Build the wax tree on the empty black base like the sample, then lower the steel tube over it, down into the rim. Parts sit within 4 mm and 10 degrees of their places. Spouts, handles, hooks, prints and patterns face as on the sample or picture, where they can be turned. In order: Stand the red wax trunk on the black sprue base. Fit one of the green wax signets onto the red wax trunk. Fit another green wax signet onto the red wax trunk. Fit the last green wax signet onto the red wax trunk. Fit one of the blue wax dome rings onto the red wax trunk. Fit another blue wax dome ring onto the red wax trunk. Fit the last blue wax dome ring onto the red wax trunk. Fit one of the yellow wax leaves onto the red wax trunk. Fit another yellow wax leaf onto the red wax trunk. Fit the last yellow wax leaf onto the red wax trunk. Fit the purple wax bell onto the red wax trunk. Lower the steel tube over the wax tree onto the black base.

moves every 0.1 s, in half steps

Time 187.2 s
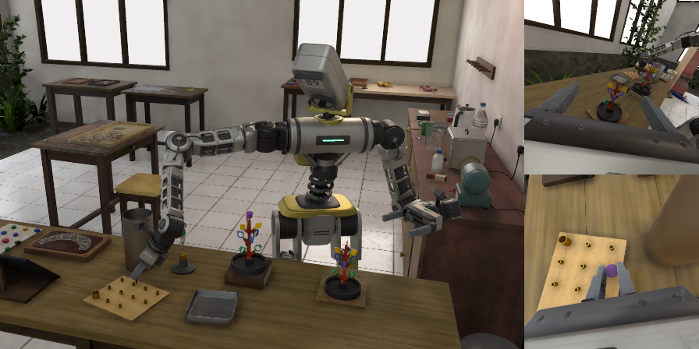C519 R404701586443582508513500599020e433611638 L604656592411509456456500590110e638677682

R502464499
R515444494500498500500
R530432488502496499500
R549424481503490496500
R565424477503482494500
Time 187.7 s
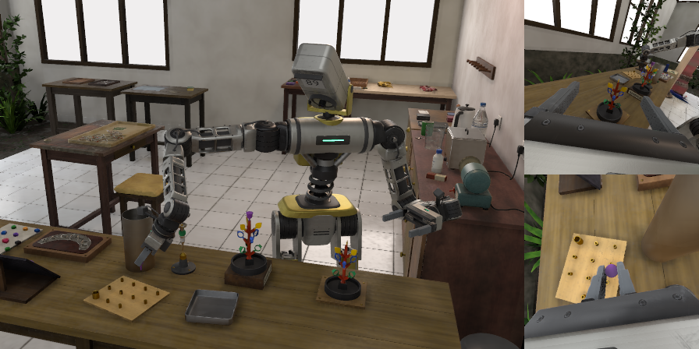C519 R410685583444583506509499600020e431609644 L604656592411509456456500590110e638677682

R572428477504476491500
R574436478505472488500
R578440481503470489500
R581444481504468491500
R584448482504468491500
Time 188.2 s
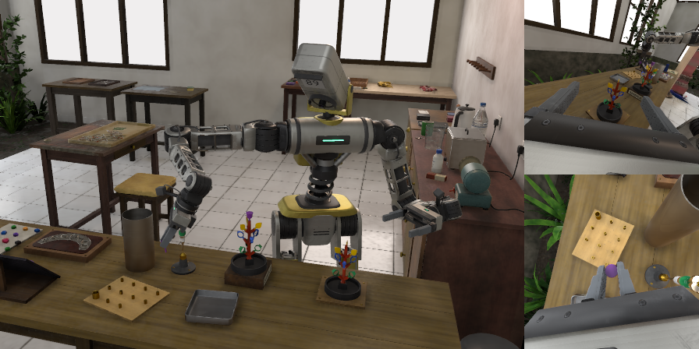C519 R431667578451587495482496598020e430607646 L604656592411509456456500590110e638677682

R587452480502470492500
R588454482501470493500
R590456486501468493500
R592462489501468493500e508488468 Le500500500
R594464488501468493500
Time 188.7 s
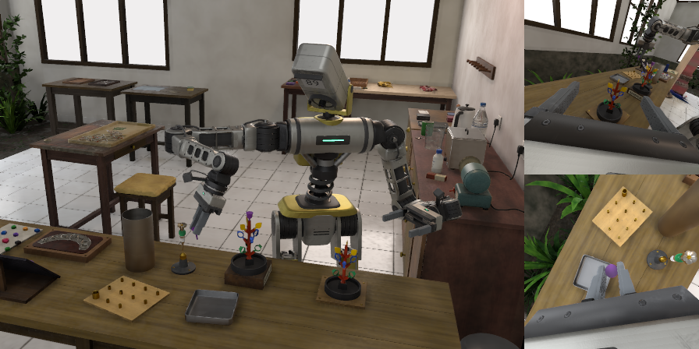C519 R456655574461590483454497589020e432606640 L604656592411509456456500590110e638677682

R594466488500468496500
R595472492500466496500
R598474492498466496500
R599476494498468496500
R600480496496468497500e529474448
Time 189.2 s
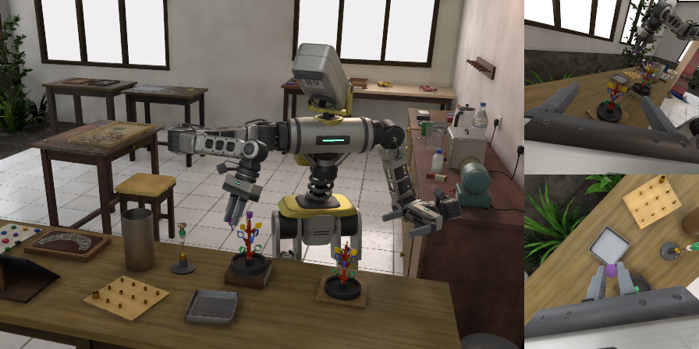C519 R482647571471591471429500570020e437601627 L604656592411509456456500590110e638677682

R599484499496468497500e532472449
R600486500496468497500e539478445
R600490500495468498500
R601496502496468500500
R600498505494468501500
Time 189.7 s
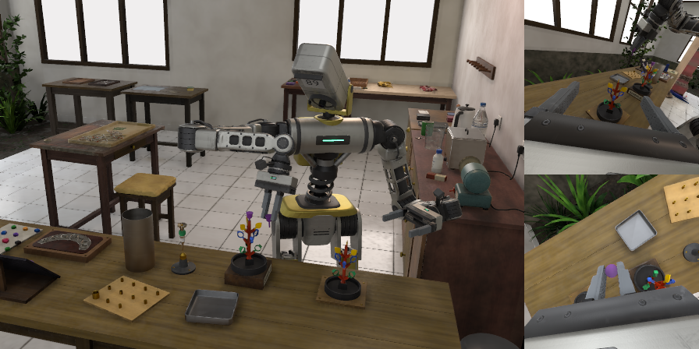C519 R509644572482590460411502545020e449596611 L604656592411509456456500590110e638677682

R601502507493468499500
R601506509492466502500
R600510512492468502500
R600512512490468503500e577490454
R599518515490468503500
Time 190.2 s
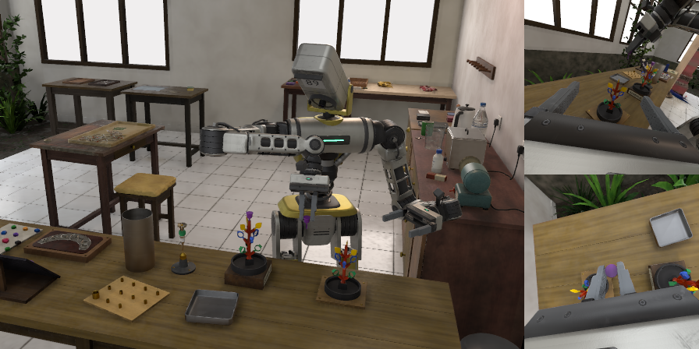C519 R537646574494586450401503516020e468593596 L604656592411509456456500590110e638677682

R596522518490470503500
R593528520492476502500
R587534521495482503500
R572536520496488502500
R554534516497494499500
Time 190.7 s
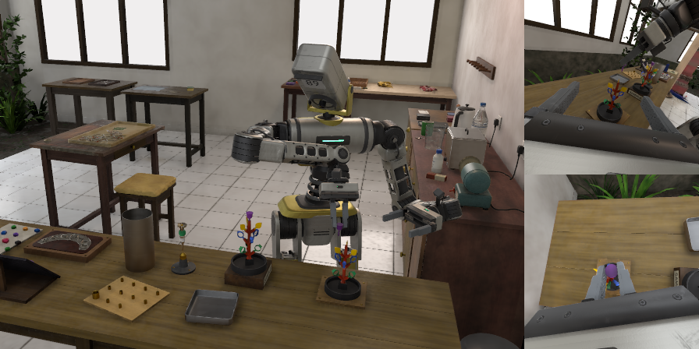C519 R561654580502583444400500496020e492596588 L605656592411509456456500590110e638677682

R532530512
R515524508500498500500
R506516503
R502506499500500500500
R500500500
